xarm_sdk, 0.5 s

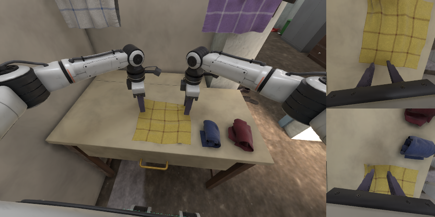R 560 -68 830, 1 0 -100, -100 0 -1, 47. L 555 155 830, 0 1 -100, -96 -27 -1, 46. Base. Head 6 49. Camera 148 8 1287, 66 7 -75, 10 -100 0
right.set_servo_cartesian([560.2, -68.4, 830.5, -179.7, 0.1, -90.1])
right.set_gripper_position(313)
left.set_servo_cartesian([555.1, 154.5, 830.5, -179.7, 0.3, -74.2])
left.set_gripper_position(303)
base.move(0.0, 0.0, 0.0)
head.move(5.7, 48.7)

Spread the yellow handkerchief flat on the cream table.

right.set_servo_cartesian([531.1, -66.5, 831.1, -179.9, 0.1, -90.0])
left.set_servo_cartesian([525.4, 155.0, 831.3, -179.8, 0.4, -88.4])
left.set_gripper_position(323)
base.move(0.1, 0.0, 0.0)
